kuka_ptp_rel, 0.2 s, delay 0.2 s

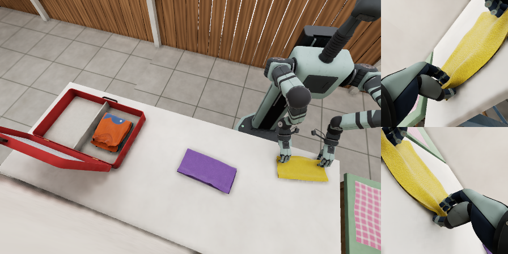R joints 117 -2 29 131 44 60 25, 439 -96 18, 25 5 -97, 96 13 25, 22, tips 13 21 104, 18 56 105, 3 56 105, -11 56 102. L joints 110 9 39 130 59 61 24, 440 101 17, 26 -3 -97, -96 10 -26, 21, tips 13 -22 105, 18 -55 106, 3 -55 106, -11 -54 103. Torso joints 687. Base. Camera 886 -561 1082, -48 -6 -87, -12 99 0

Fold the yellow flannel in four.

R: PTP_REL {A1 -0.22, A2 -0.27, A3 0.12, A4 0.56, A5 1.36, A6 0.47, A7 1.55}
R: GRIP(9.1)
R: SET_thumb({thumb_x 0.4, thumb_y 3.0, thumb_z 0.0})
R: SET_index({index_x 0.0, index_y -3.6, index_z 0.1})
R: SET_middle({middle_x 0.0, middle_y -2.8, middle_z 0.0})
R: SET_ring({ring_x 0.0, ring_y -2.9, ring_z 0.0})
L: PTP_REL {A1 -0.19, A2 -0.29, A3 0.03, A4 0.37, A5 1.20, A6 0.26, A7 1.44}
L: GRIP(5.5)
L: SET_thumb({thumb_x 0.2, thumb_y -3.4, thumb_z 0.1})
L: SET_index({index_x 0.0, index_y 2.7, index_z 0.2})
L: SET_middle({middle_x 0.0, middle_y 3.1, middle_z 0.2})
L: SET_ring({ring_x 0.0, ring_y 1.7, ring_z 0.9})
